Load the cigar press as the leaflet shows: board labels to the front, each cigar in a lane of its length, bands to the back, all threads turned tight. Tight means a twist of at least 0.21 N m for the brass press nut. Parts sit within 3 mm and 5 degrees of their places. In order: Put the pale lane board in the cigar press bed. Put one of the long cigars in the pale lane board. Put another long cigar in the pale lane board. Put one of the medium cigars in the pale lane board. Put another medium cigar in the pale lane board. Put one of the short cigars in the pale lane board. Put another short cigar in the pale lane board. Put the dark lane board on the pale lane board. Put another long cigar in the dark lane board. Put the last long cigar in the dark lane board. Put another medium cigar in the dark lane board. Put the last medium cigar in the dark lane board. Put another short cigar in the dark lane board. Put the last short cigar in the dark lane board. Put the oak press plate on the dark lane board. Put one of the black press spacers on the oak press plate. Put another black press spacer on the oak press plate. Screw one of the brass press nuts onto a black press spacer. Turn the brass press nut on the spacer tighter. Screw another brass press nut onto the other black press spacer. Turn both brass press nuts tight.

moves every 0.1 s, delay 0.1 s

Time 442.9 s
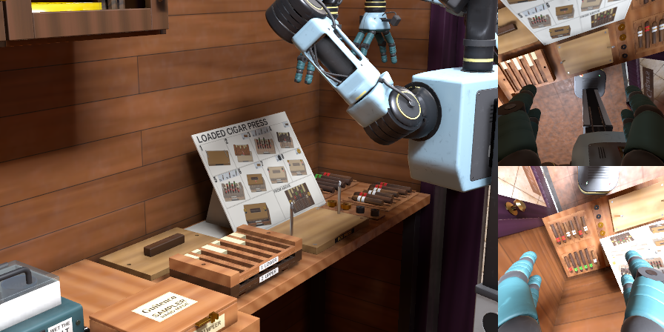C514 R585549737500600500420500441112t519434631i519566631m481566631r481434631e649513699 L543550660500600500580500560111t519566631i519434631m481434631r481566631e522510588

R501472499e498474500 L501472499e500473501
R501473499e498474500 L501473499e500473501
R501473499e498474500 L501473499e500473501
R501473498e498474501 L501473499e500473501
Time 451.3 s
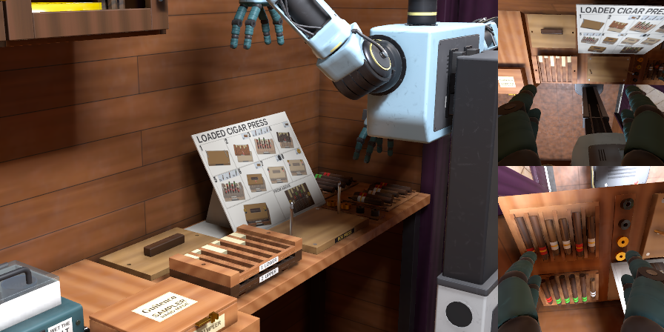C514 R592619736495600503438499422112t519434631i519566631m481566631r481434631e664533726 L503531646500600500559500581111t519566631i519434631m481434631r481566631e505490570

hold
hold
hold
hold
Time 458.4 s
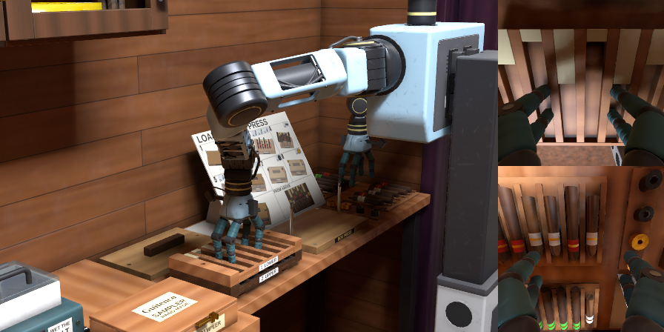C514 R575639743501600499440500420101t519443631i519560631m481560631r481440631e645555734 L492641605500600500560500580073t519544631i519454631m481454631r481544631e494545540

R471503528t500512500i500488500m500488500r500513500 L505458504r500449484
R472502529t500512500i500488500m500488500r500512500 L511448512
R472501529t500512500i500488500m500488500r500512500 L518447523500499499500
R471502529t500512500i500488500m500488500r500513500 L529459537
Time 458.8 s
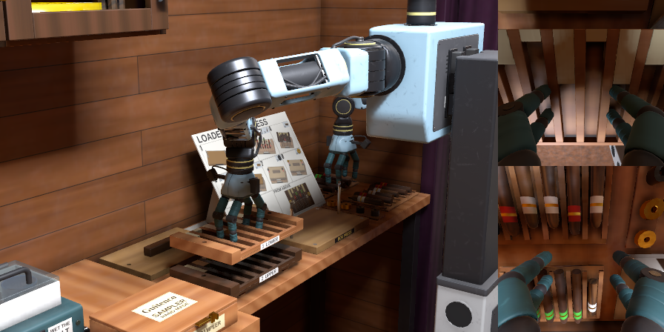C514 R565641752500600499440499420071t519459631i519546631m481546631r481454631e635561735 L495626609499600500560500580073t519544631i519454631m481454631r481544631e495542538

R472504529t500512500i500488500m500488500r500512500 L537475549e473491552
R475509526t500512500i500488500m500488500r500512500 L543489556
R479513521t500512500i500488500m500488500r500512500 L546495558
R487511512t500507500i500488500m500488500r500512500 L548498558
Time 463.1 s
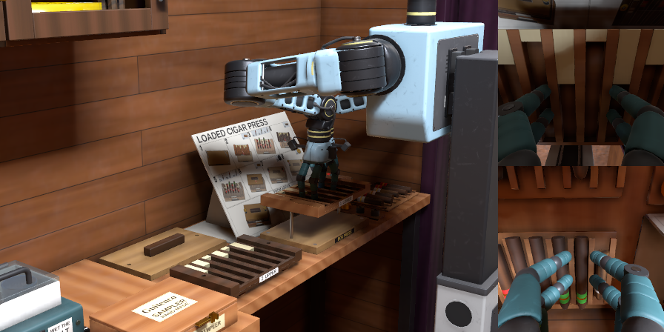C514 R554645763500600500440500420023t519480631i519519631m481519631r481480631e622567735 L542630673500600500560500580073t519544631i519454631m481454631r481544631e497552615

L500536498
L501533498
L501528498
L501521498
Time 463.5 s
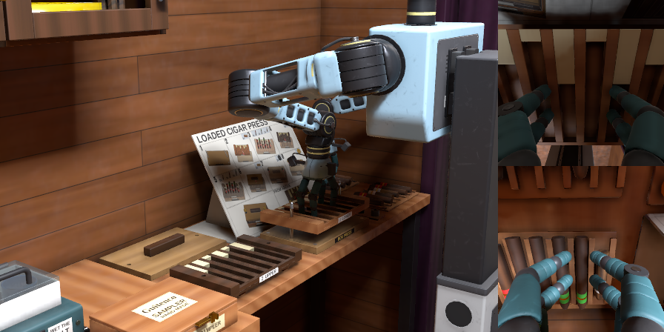C514 R554645763500600500440500420023t519480631i519519631m481519631r481480631e622567735 L542642673501600499560500580073t519544631i519454631m481454631r481544631e500558616

L500515499
L500508499
hold
hold
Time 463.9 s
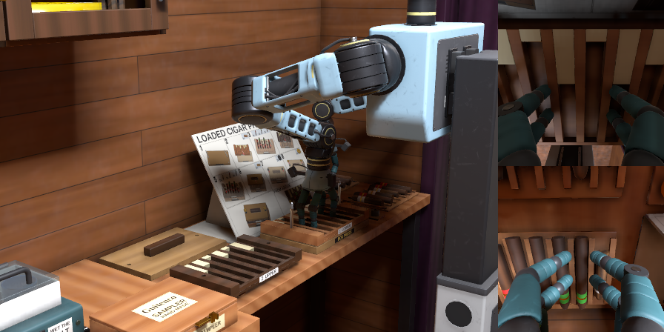C514 R554645763500600500440500420023t519480631i519519631m481519631r481480631e622567735 L542647673500600499560500580073t519543631i519454631m481454631r481544631e501560617

hold
L501501498t500483499i500528497m500528497r500473497
Lt500501500i500501500m500501500r500501500
Lt500502500i500498500m500498500r500502500
Lt500504500i500496500m500496500r500504500
Lt500507500i500494500m500495500r500505500
Li500494500m500494500r500506500
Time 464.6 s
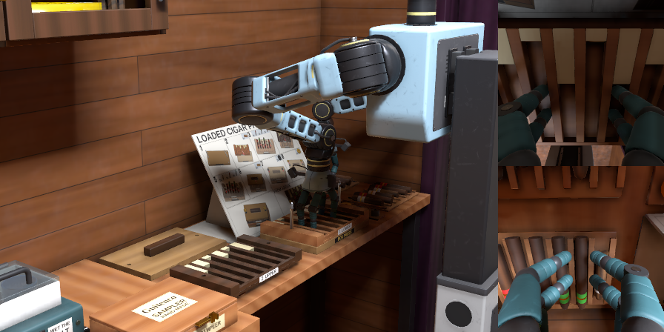C514 R554645763500600500440500420023t519480631i519519631m481519631r481480631e622567735 L542647673500600500560500580083t519549631i519450631m481450631r481547631e501561616

Lt500503500i500495500m500496500r500506500
Li500496500m500498500
Lr500503500
L499499498t500497500i500503500m500503500r500497500
L499495498t500491501i500512501m500511501r500488501
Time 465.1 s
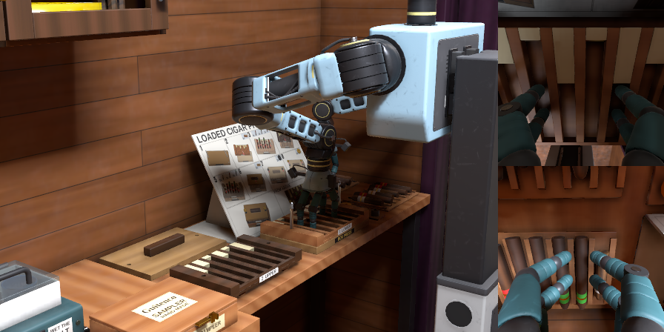C514 R554645763500600500440500420023t519480631i519519631m481519631r481480631e622567735 L542647673501600500560500580090t519552631i519445631m481447631r481552631e501561616

L499490498t500486501i500522501m500521501r500478500
L499481498t500503500i500501499m500499499r500502499
L499470497i500496499r500506499
L496457492t500507499i500495499m500495499r500507499
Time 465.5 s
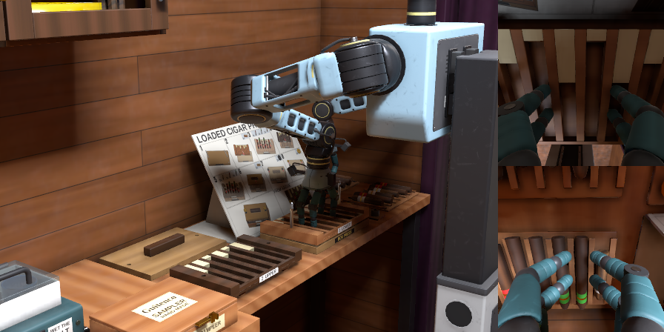C514 R554645763500600500440500420023t519480631i519519631m481519631r481480631e622567735 L542644673500600500560500580079t519548631i519452632m481452632r481547631e499558616

L490446485t500503500i500497500r500504500
L481445473t500501500i500499500m500499500r500501500
L470454460t500499500
L461470448
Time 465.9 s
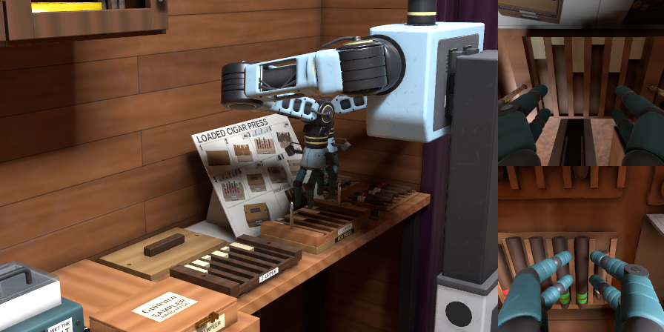C514 R554645763500600500440500420023t519480631i519519631m481519631r481480631e622567735 L538627667500600501560499580087t519552631i519448631m481448631r481552631e492548607

L456484440
L454493437499500500500e479486427
L453498436e486485424
L453502436e494490421
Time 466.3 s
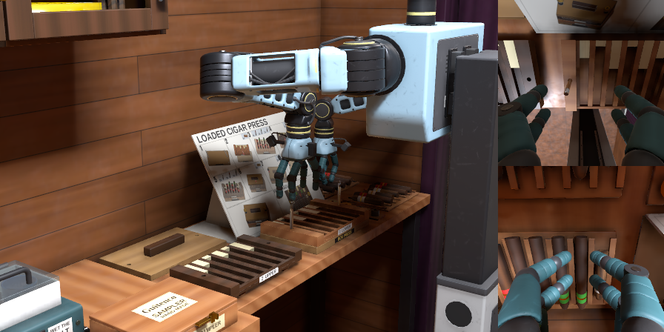C514 R554645763500600500440500420023t519480631i519519631m481519631r481480631e622567735 L524621649500600501560499580086t519551631i519449631m481449631r481552631e484543583

L454507437e502495422
L455516438e509501425
L456525440e514502434
L458533443e517505442
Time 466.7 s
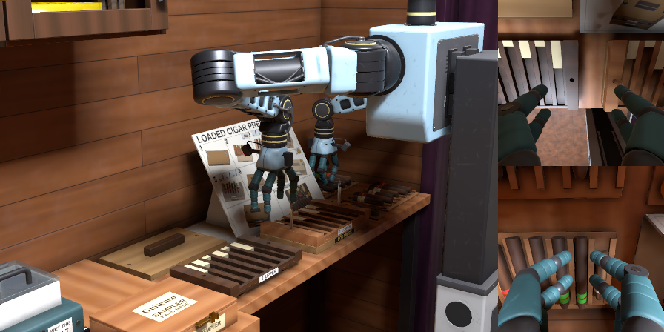C514 R554645763500600500440500420023t519480631i519519631m481519631r481480631e622567735 L509624628501600501560499580086t519551631i519449631m481449631r481552631e486542558

L460537446
L464536451499499501500
L470531459
L479522470
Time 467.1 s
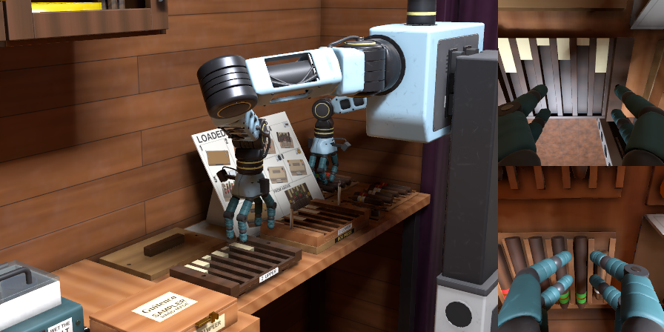C514 R554645763500600500440500420023t519480631i519519631m481519631r481480631e622567735 L496636611501600500560499580086t519551631i519449631m481449631r481552631e492544543

L489512483
hold
hold
hold
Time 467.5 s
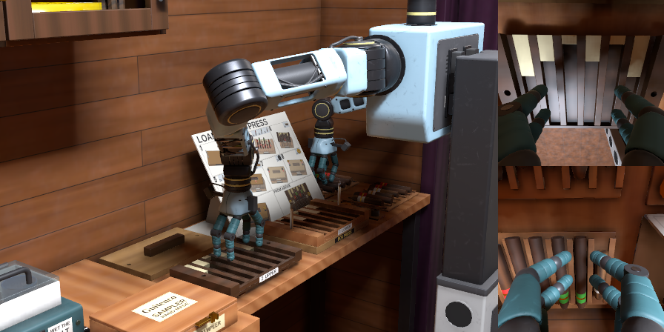C514 R554645763500600500440500420023t519480631i519519631m481519631r481480631e622567735 L492640605500600500559500580086t519551631i519449631m481449631r481552631e494545540

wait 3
L501499500
hold
hold
R501505500498500497500t500502500i500498500m500498500r500503499 L501500500
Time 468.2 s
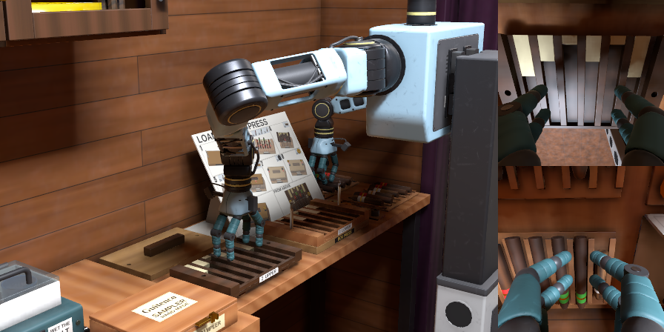C514 R554645763500600500440500420023t519480631i519519631m481519631r481480631e622567735 L492640606500600500559500580086t519551631i519449631m481449631r481552631e494545541

R501510500496500494500t500503499i500496499m500496499r500505498
R500513500496500494500t500501500i500499500m500499500r500502500
R501513498497500496500t500502499i500497499m500497499r500504499
R506509494t500501500i500499500m500499500r500500501
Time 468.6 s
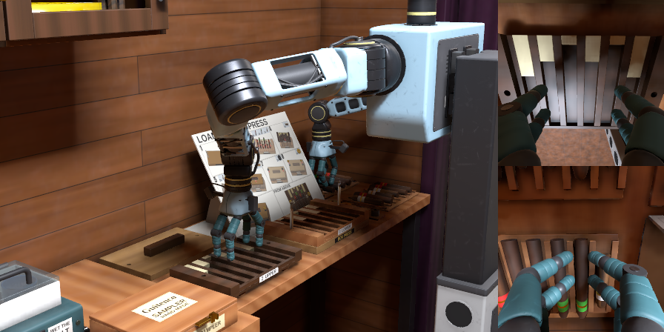C514 R554649763506600496440500420019t519482631i519517630m481517630r481484630e616569734 L492640606500600500559500580086t519551631i519449631m481449631r481552631e494545541

R514505489t500502500i500497500m500497500r500502500
R523501483i500498500m500498500
R529500479t500502500i500498500m500497500r500503499
R530500478i500498499
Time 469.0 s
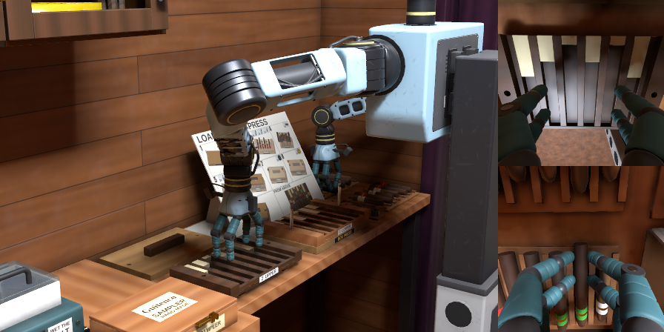C514 R560650758506600496440500420014t519484631i519515630m481516630r481484631e623568734 L492640606500600500559500580086t519551631i519449631m481449631r481552631e494545541

R527500480m500497499
R519500486
Ri500499500
hold
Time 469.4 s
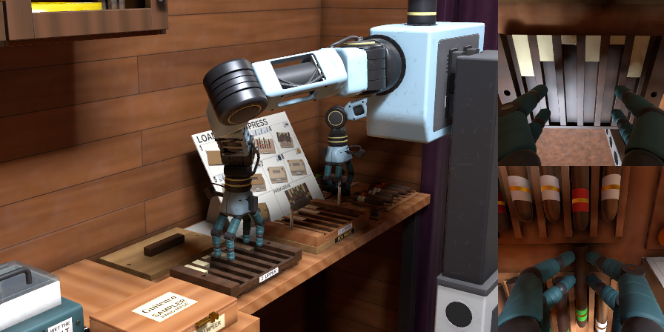C514 R567650754506600496440500420012t519485631i519514630m481515630r481485630e631566734 L492640606500600500559500580086t519551631i519449631m481449631r481552631e494545541

hold
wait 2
Rm500499500r500502500
Rt500498500i500503500m500502500r500499500
R501500499t500495501i500506501m500505501r500495501
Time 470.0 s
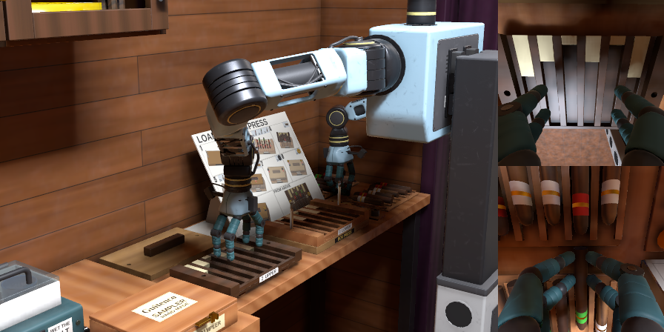C514 R567650753506600495440500420013t519485631i519514630m481515630r481484630e631566734 L492640606500600500559500580086t519551631i519449631m481449631r481552631e494545541

Rt500494501i500507501m500506501r500494501
hold
Rt500498500
Rr500499500
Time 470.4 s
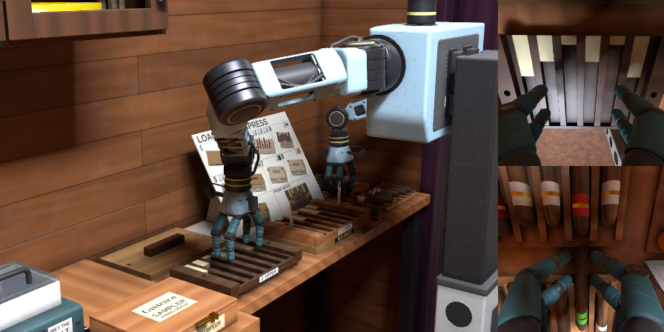C514 R567650753506600495440500420025t519479631i519520631m481521631r481479631e631566734 L492640606500600500559500580086t519551631i519449631m481449631r481552631e494545541

hold
R501501499502500502500
R502503498504500505500
R503503498505500506500
R502502498504500505500
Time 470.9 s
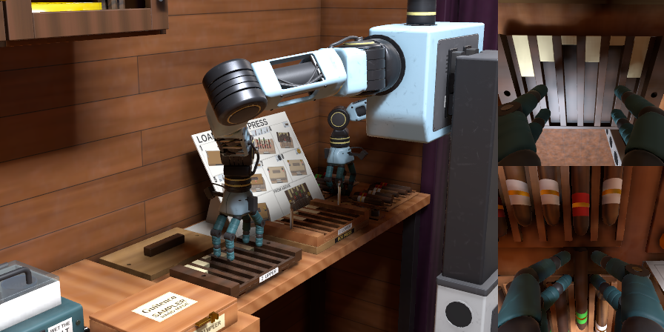C514 R567651753502600499440500420026t519479631i519521631m481521631r481479631e634565734 L492640606500600500559500580086t519551631i519449631m481449631r481552631e494545541

hold
hold
hold
hold
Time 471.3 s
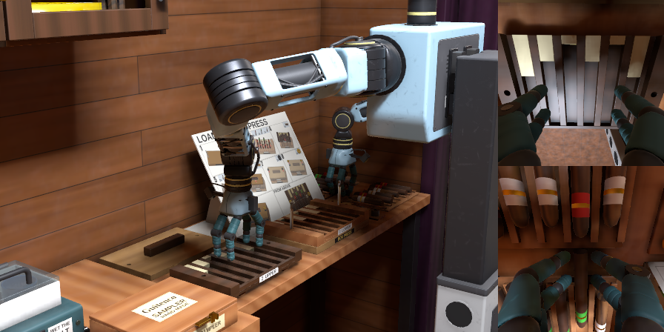C514 R567651753500600500440500420026t519479631i519521631m481521631r481479631e635565734 L492640606500600500559500580086t519551631i519449631m481449631r481552631e494545541

hold
Rt500505500i500496500m500495500r500506500
hold
Rt500505500i500496500m500495500
Rt500502499m500497499r500503499
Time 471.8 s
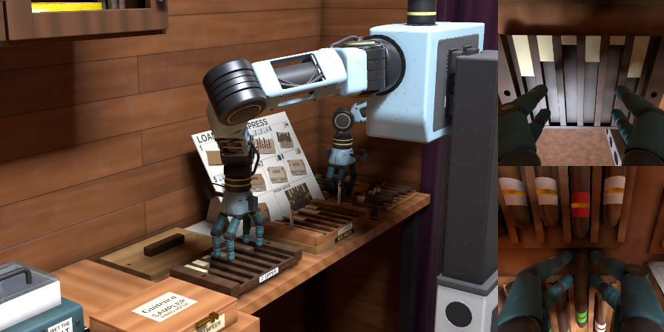C514 R568651753500600500440500420018t519483631i519518631m481517631r481483631e635565734 L492640606500600500559500580086t519551631i519449631m481449631r481552631e494545541

Rt500505498i500493498m500492497r500508497
Rt500505498i500492497m500491497r500509497
R502493498m500492497r500508497
R505481496
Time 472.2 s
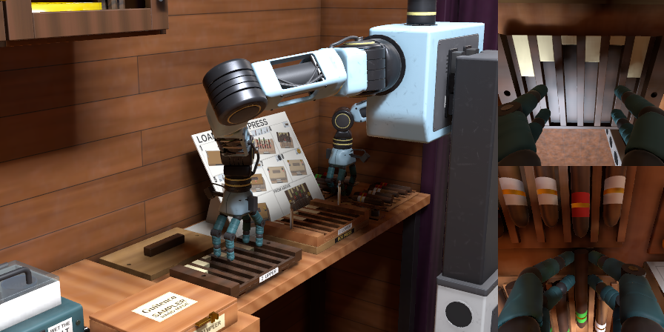C514 R567651753500600500440500420015t519485631i519516631m481516631r481485631e635565734 L492640606500600500559500580086t519551631i519449631m481449631r481552631e494545541

R512471486
R523467472i500494498
R533468458
R539471448
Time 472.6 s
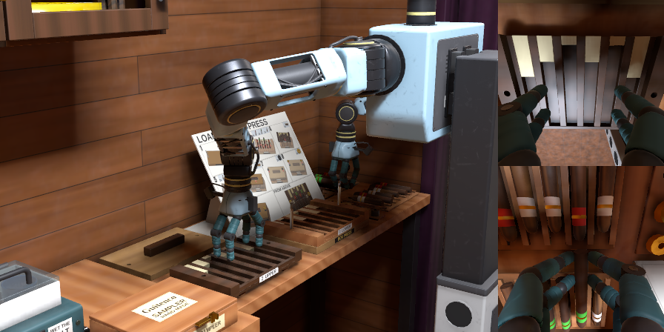C514 R572643748500600501440501420015t519485631i519516630m481516631r481485631e644557734 L492640606500600500559500580086t519551631i519449631m481449631r481552631e494545541

R536474442
R527474437
R509474437
R487474441
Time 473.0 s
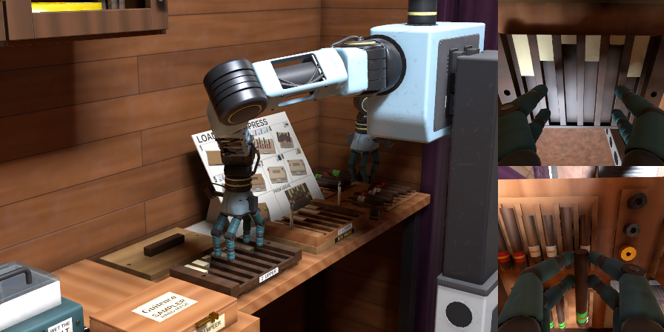C514 R583634730499600502440501420015t519485631i519516630m481516631r481485631e653548732 L492640606500600500559500580086t519551631i519449631m481449631r481552631e494545541

R467475447
R455475451e457535511
R453479450
R456483445
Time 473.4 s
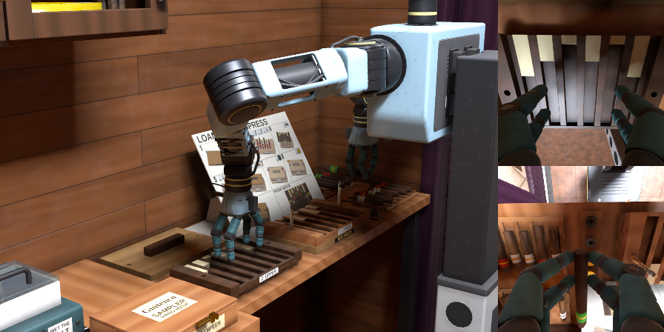C514 R573626712500600501440501420015t519485631i519516630m481516631r481485631e642558735 L492640606500600500559500580086t519551631i519449631m481449631r481552631e494545541

R462490439
R470495433
R477501431499500500500
R484507430
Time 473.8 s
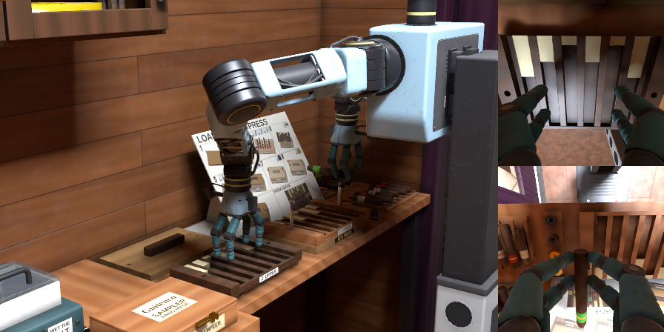C514 R561622692501600501440501420015t519485631i519516630m481516631r481485631e622571732 L492640606500600500559500580086t519551631i519449631m481449631r481552631e494545541

R482514433498500499500
R475521438
R468526444498500499500
R465530448498500499500
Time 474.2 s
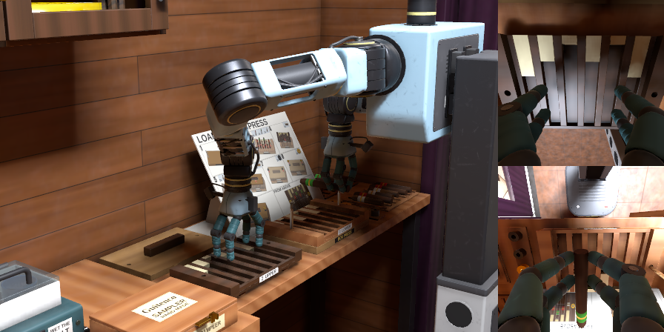C514 R554627670502600500440501420015t519485631i519516630m481516631r481485631e604582722 L492640606500600500559500580086t519551631i519449631m481449631r481552631e494545541

R469532458498499499500
R479532470
R489526484
R497516494499500501500
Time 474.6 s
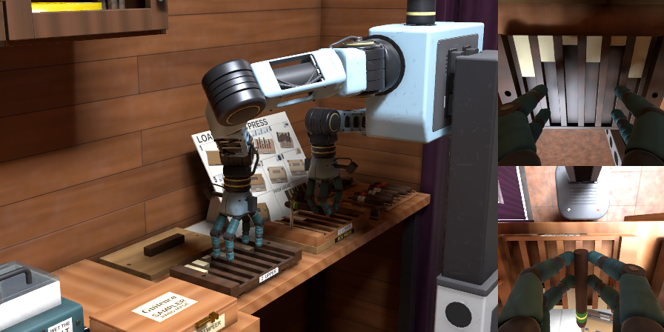C514 R544638656505600498441501419015t519485631i519516630m481516631r481485631e595588712 L492641605500600500559500580086t519551631i519449631m481449631r481552631e494545541

hold
R501502501
hold
hold
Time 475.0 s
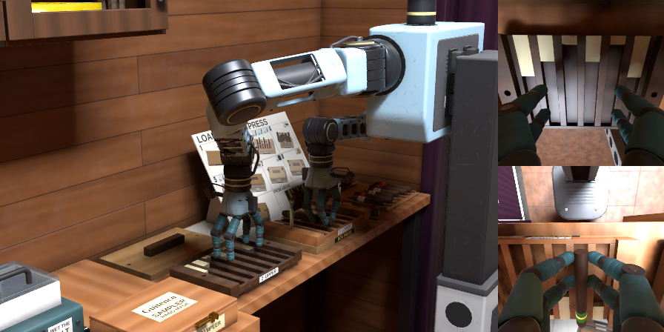C514 R543641656504600498441500420015t519485631i519516630m481516631r481485631e595588711 L492640606500600500559500580086t519551631i519449631m481449631r481552631e494545541

hold
hold
R502500501
R502500502
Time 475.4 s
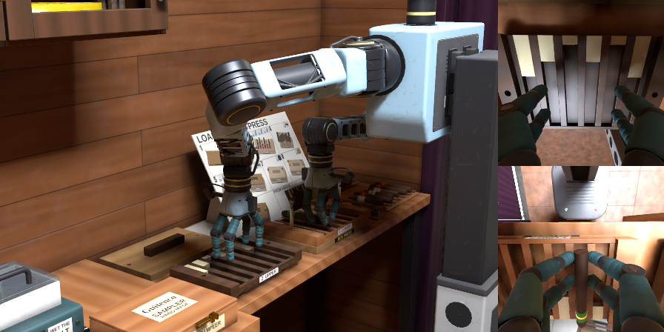C514 R543641656504600498441500420015t519485631i519516630m481516631r481485631e595588711 L492640605500600500559500580086t519551631i519449631m481449631r481552631e494545541

hold
hold
hold
R502503499
R503507499
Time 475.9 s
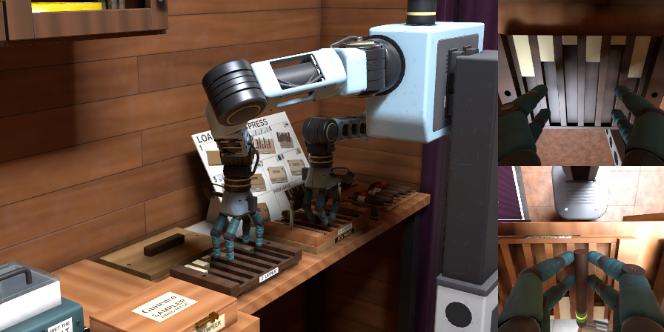C514 R543641656504600498441500420015t519485631i519516630m481516631r481485631e595588712 L492640606500600500559500580086t519551631i519449631m481449631r481552631e494545541

R503509499
R502509499
R502506500
hold
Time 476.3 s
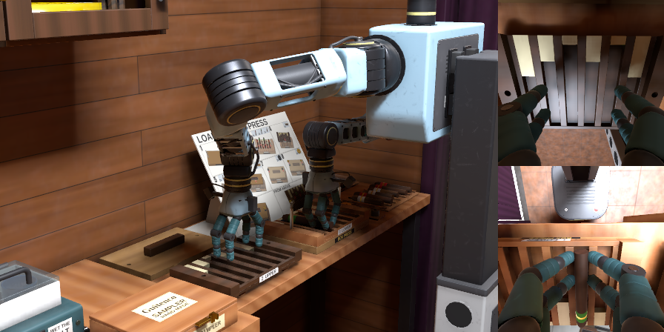C514 R544644655504600498441500420015t519485631i519516630m481516631r481485631e596589711 L492640606500600500559500580086t519551631i519449631m481449631r481552631e494545541

hold
R501500500
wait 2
Rt500502500i500497499m500497499r500504499
Rt500501500i500501500m500501500r500501500
Rt500498500i500502500m500502500r500498500
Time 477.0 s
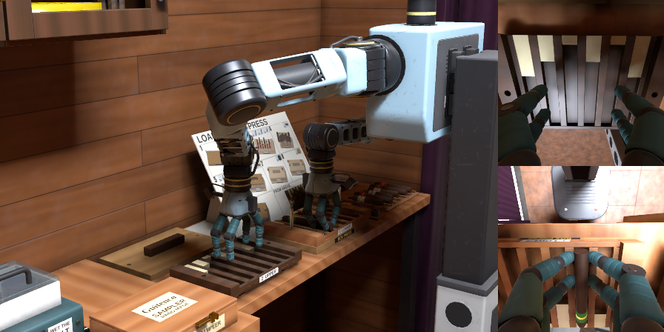C514 R544644655504600498441500420016t519484631i519517631m481517631r481484631e596589711 L492640605500600500559500580086t519551631i519449631m481449631r481552631e494545541

Rt500496500i500503500m500503500r500496500
Rt500497500
Ri500501500
hold
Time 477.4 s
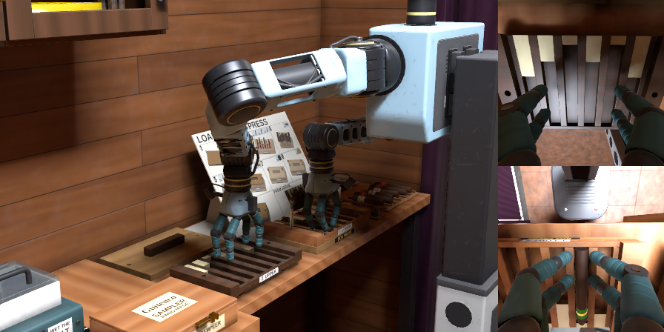C514 R544644655504600498441500420022t519481631i519519631m481519631r481481631e596589711 L492640606500600500559500580086t519551631i519449631m481449631r481552631e494545541

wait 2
R501499500
R501495500r500499500
R501487500
R506483507t500499500m500501500r500499500
R515485518i500501500
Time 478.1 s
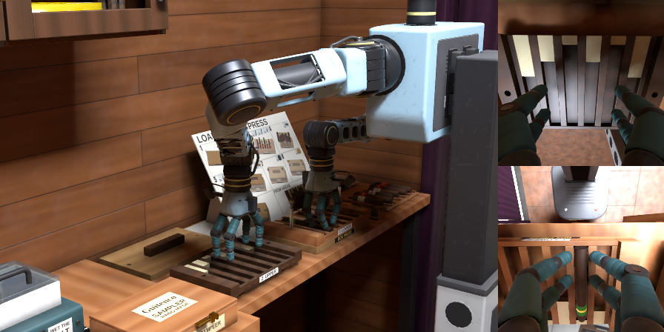C514 R544641656504600498441500420022t519481631i519519631m481519631r481480631e596588712 L492640605500600500559500580086t519551631i519449631m481449631r481552631e494545541

R527491534t500499500
R539496548500500501500t500499500
R547498559e560474540
R551499564e567466539
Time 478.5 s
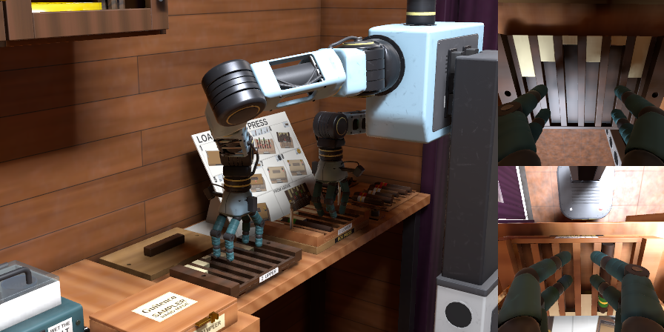C514 R554639669502600497441499420024t519480631i519520631m481520631r481480631e609584723 L492640606500600500559500580086t519551631i519449631m481449631r481552631e494545541

R551499565501500500500
R551500565
R547500567
R542501570501500500500
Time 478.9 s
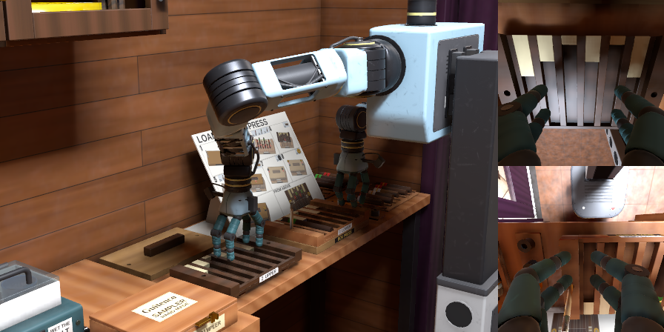C514 R570639691502600498441499419025t519480631i519520631m481520631r481480631e633570732 L492640606500600500559500580086t519551631i519449631m481449631r481552631e494545541

R534501575
R526501578502500501500
R519501581
R515501581
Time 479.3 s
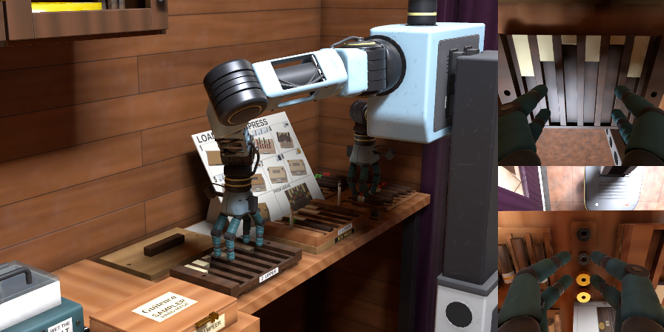C514 R579639717501600499441499419025t519480631i519520631m481520631r481480631e647555733 L492640606500600500559500580086t519551631i519449631m481449631r481552631e494545541

R508501581
R499501580
R485502577502500501500
R470502573
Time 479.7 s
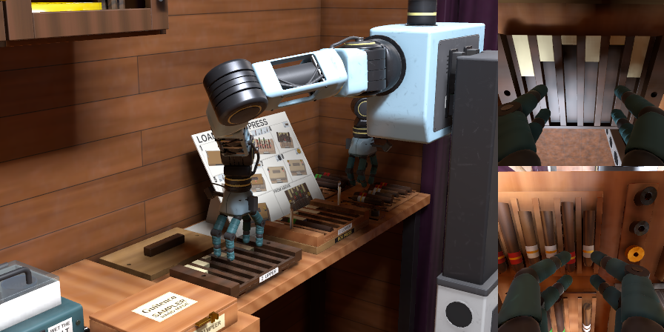C514 R579640744501600499441499419025t519480631i519520631m481520631r481480631e648553734 L492640606500600500559500580086t519551631i519449631m481449631r481552631e494545541

R460503566e454523509
R454504560
R458508548
R466512535
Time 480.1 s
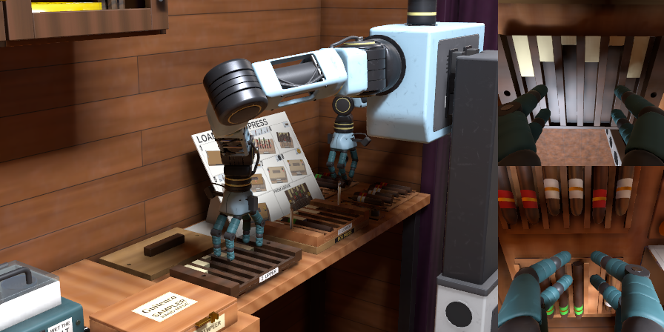C514 R565642765500600499441499419025t519480631i519520631m481520631r481480631e632561736 L492640606500600500559500580086t519551631i519449631m481449631r481552631e494545541

R478513520
R489509509
hold
hold
